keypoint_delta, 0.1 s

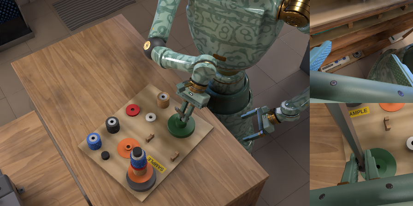R 57 1198 821, -36 84 -41, -75 0 66, 13. L 338 1459 936, -78 63 2, 6 4 100, 110. Base. Camera 2196, -3 80 60, 100 4 0

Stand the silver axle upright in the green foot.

R507507527503480472518480448 L500500500
